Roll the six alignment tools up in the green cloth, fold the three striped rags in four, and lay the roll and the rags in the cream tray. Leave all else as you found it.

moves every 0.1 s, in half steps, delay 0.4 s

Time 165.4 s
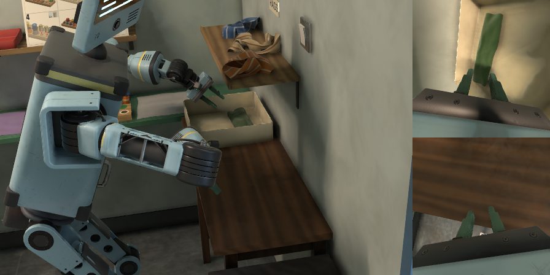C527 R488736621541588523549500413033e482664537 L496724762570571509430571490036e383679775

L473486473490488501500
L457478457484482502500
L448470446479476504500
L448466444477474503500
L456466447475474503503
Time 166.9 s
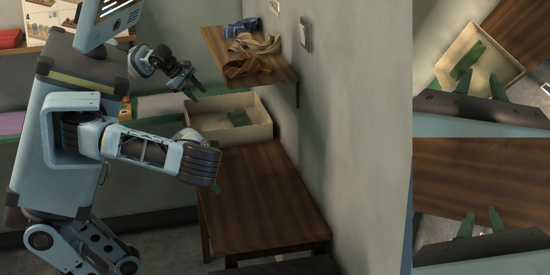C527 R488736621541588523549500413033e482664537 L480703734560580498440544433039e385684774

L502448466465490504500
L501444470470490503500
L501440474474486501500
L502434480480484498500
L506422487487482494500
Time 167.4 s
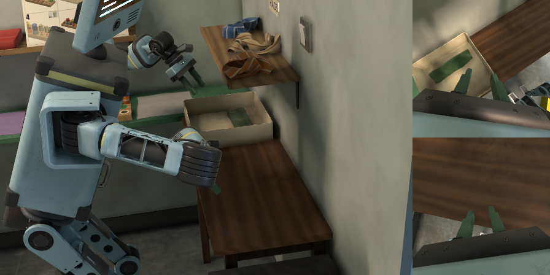C527 R488736621541588523549500413033e482664537 L479693725557580479444518419042e391683774

L507412491491480493500
L509412495495480491500e546456505
L510414497497482492500e561474497
L514416498497482492500e569474492
L518416500499480492500e576468488
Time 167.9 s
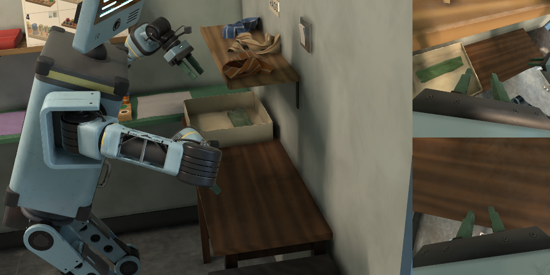C527 R488736621541588523549500413033e482664537 L480672719562573471458500409042e399673777

L525424507499478494500
L544440521498480496500
L557462533500484498500
L554482534500488498500
L541492527500492498500
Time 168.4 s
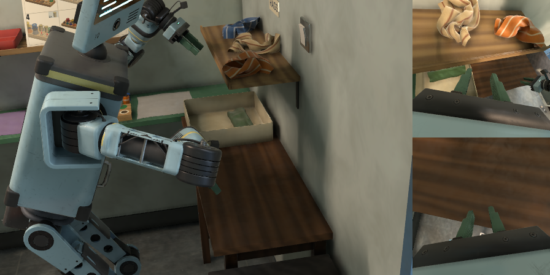C527 R488736621541588523549500413033e482664537 L484650718571568482475500403042e418665775

L521496514
hold
hold
hold
L508508499500492502500e502492500
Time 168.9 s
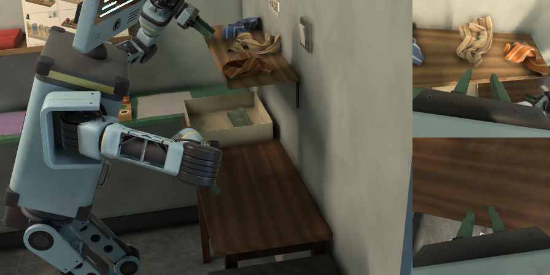C527 R488736621541588523549500413033e482664537 L497642725574567490487500401042e425663772

L518518498500484504497e506484499
L530530497499474506500e523488489
L539538496499470508500e532496485
L540540499500480504500e517496492
L536538502500492502500e504502496
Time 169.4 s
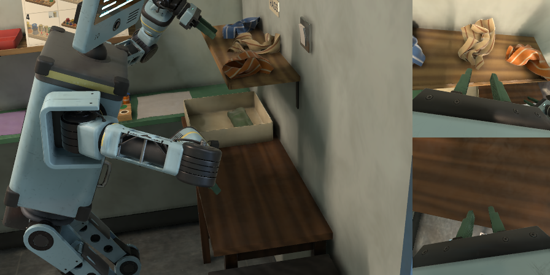C527 R488736621541588523549500413033e482664537 L499644725573568494492500400040e426661772

L530534503
L526530501500500500500
L520524502
L512514501
L504506500
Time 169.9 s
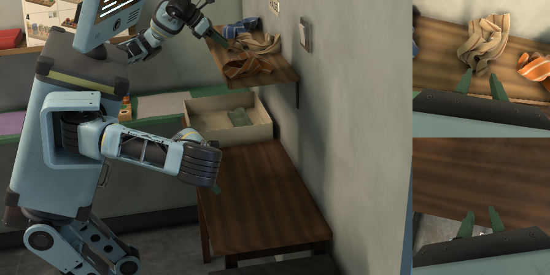C527 R488736621541588523549500413033e482664537 L508654725570571505508500400039e430662770

L500502500
hold
hold
L500500500500500500490
hold
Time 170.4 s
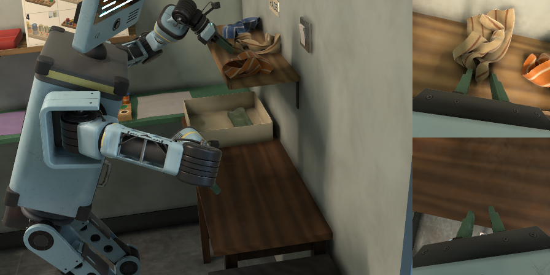C527 R488736621541588523549500413033e482664537 L511658725570571505508500400039e430663769

L502500500
hold
hold
L500500500500500500490
hold
hold
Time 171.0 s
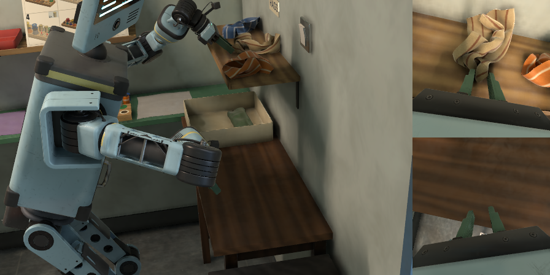C527 R488736621541588523549500413033e482664537 L512658725570571505508500400029e431664769

hold
L502500500500500500490
hold
hold
hold
L500498500500500500495
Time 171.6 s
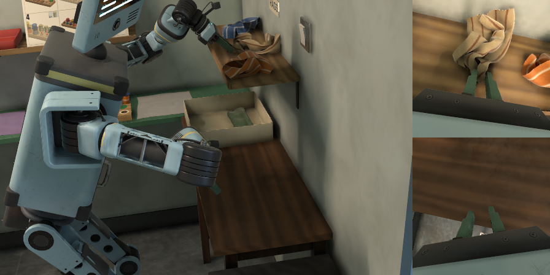C527 R488736621541588523549500413033e482664537 L512658725570571505508500400013e431664769

hold
L502500500
hold
hold
hold
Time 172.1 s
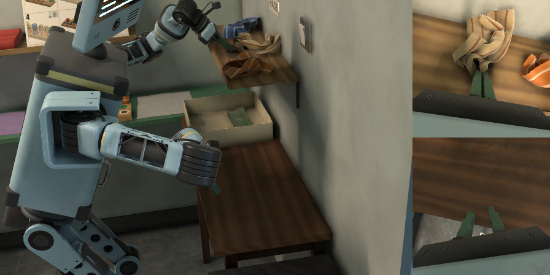C527 R488736621541588523549500413033e482664537 L512658725570571505508500400003e431663769

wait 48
R502498498 L496488500500500498500
R502496496500498500500 L492474501501500494500
R505492494500496498500 L484458500501500492500
R507490491500496498500 L478448500501502490500
R507488489502496496500 L472440499501504490500
R507488489502494496500 L468436498501504490500
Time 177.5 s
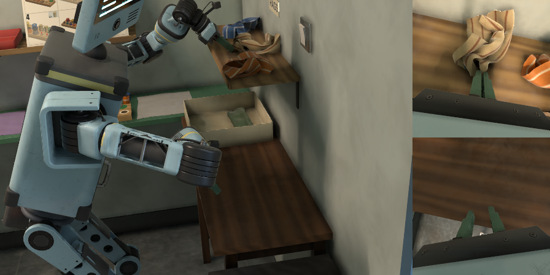C527 R489736620541588523549500413033e482664536 L512656725571570505508500400003e431663769

R510488487502494498500 L462430496501504490500
R510488485502494498503 L458426495499504490500
R510488485502494496500 L450422494499506488500e481458510
R510488483500494496500 L440416495499508488500e468448515
R510488483500494496500 L434414495499508488500e464446514
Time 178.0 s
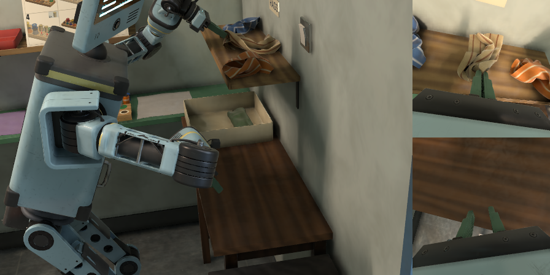C527 R490733618542587527553500415033e480661531 L504641725577563504505500400003e430657770

R510488483502494496505 L432416492499508490500e471448509
R512486483502494496500 L435416491499510490500
R514484479502494496503 L436418493499512490500e472456503
R515484477504492496500 L444434494501512490500e472462503
R512482479505492494500 L457450491501512494500
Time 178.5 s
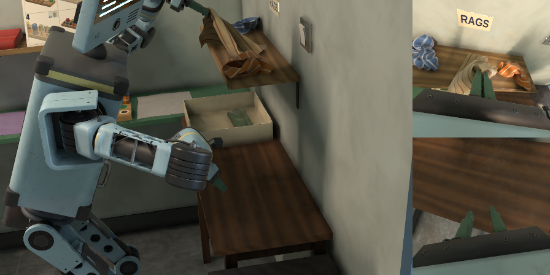C527 R493730614543585530558500419040e475658524 L489618724584554499499500400003e423644773

R510484479503492494500 L478480483500514498500
R514478479505492494504 L495502471500516500500
R515482477505492494500 L508532447502518504500
R513480477505492494500 L513544423501518508500
R512480479507494495500 L514552409501518510500
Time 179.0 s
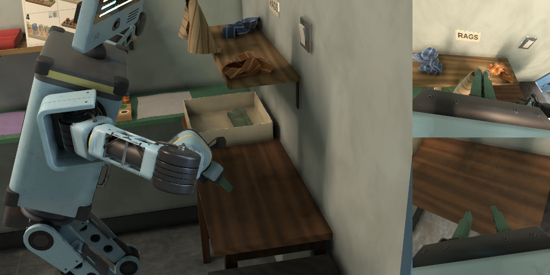C527 R496725608544582536563500423044e469655515 L474600721587548490488500401003e419636773

R512482481507494493500 L515556405503516508500
R510484483505494494500 L513558405503516508500
R508482485505494494500 L513556407501516508500
R508482487504496496500e479488486 L514556411501516506500
R507484489502496496500 L516554413501514506500
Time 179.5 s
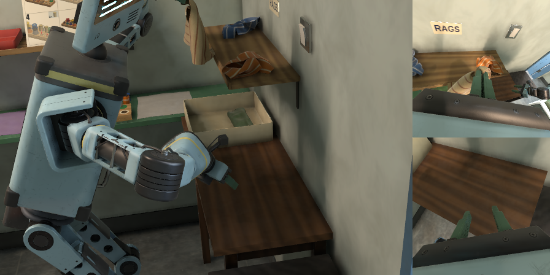C527 R500720603546577544569500427048e460653507 L477610703582553476472500404003e429637769

R507484489502496496500 L522554416503514506500e553502458
R505486489504496496500 L525552418504514504500
R505486491504496496500 L529552419502514504500
R503488490502496496500 L533554421502514504500
R505486491502496496500 L539552424502512504500
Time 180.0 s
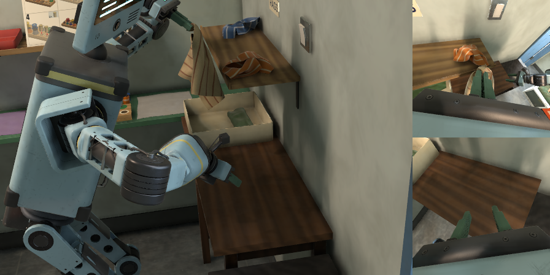C527 R502715599547574549572500431048e454651502 L480626678574559467459500409003e444637759

R505486492502496498500 L543552424502512504500
R505486492502496498500 L547552425502512502500
R503488492502498498500 L549552427500510502500
R503488494502498498500 L552552427500510502500
R502490496502498498500 L554550432502510500500
